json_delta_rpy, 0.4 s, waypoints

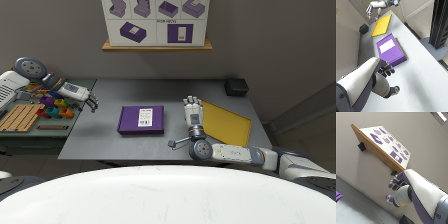R 441 -89 990, 85 2 -52, 52 9 85, 20, tips 15 29 125, 21 64 126, 4 64 125, -12 65 121, -27 67 109. L 426 395 975, -10 14 -99, -10 98 15, 40, tips 15 -19 125, 21 -74 126, 4 -74 125, -12 -74 121, -28 -77 109. Base. Head 0 57. Camera 120 0 1427, 54 0 -84, 0 -100 0

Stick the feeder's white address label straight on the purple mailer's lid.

{"done": true}
